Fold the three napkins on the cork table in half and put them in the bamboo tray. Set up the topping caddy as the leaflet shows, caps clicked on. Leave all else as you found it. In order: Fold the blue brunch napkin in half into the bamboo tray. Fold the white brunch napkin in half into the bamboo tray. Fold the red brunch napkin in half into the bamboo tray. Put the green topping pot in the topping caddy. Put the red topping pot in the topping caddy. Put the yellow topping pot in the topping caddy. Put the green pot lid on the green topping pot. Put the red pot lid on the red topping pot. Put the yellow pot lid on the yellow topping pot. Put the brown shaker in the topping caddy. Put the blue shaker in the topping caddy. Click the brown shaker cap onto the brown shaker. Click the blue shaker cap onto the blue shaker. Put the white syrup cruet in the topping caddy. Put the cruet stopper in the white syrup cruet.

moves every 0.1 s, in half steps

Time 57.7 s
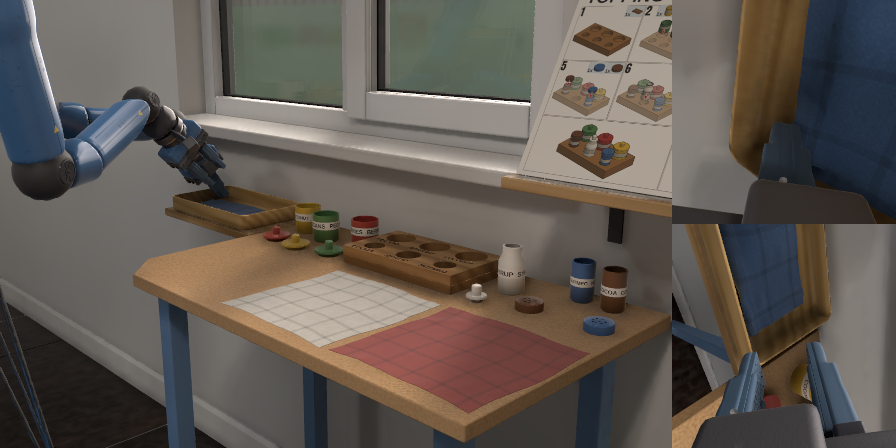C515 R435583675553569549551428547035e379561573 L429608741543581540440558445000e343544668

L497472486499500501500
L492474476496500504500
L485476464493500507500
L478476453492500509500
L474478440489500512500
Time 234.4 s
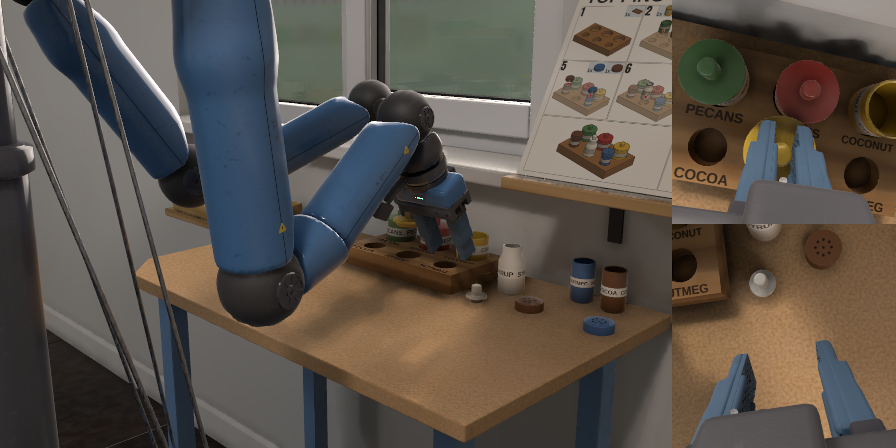C515 R542586536533588532570500429048e477574463 L536588599534588533569501428014e443560553

L572492455
L572492461
L573494470
L573498481
L568502495
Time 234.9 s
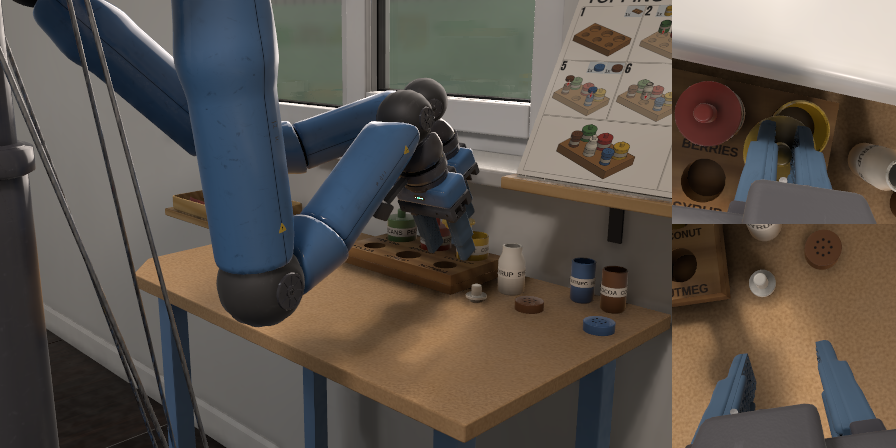C515 R542586536533588532570500429048e477574463 L556587590534588533569501428014e458549551

L544508500
L518512501
L504510501
hold
hold
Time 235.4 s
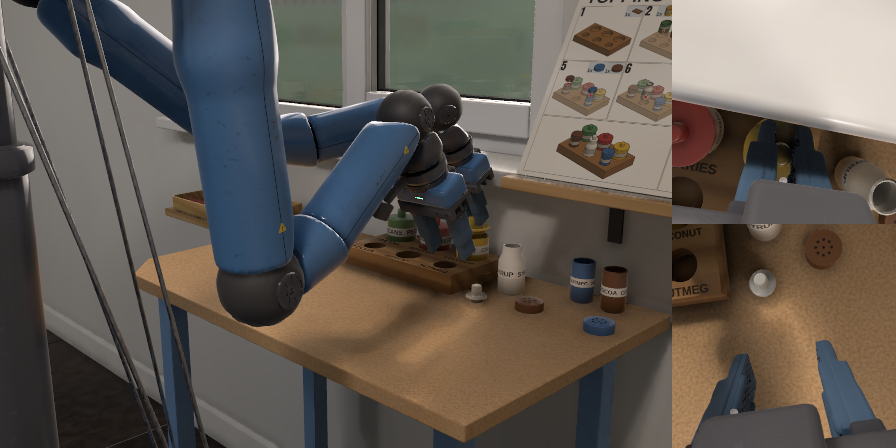C515 R542586536533588532570500429048e477574463 L561589591534588533569500427014e463544552

hold
hold
L500504500
L499508499
L499508499
L500508500
